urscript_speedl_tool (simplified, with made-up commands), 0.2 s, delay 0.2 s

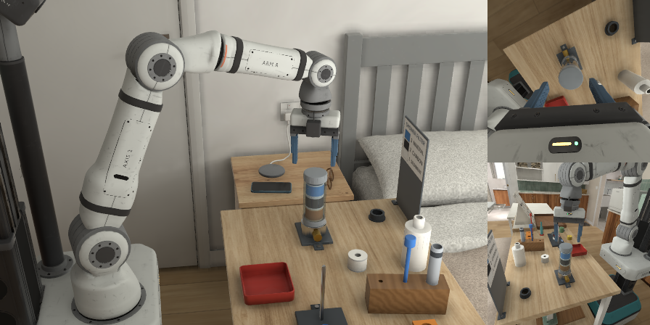R 153 618 1239, 0 100 1, 98 0 -21, 80. Camera 1612, -1 45 89, 100 3 0

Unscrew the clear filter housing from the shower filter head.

speedl(in_tool([-0.001, 0.002, 0.074, -0.02, -0.01, 0.00]), a=5)
rq_move(102)
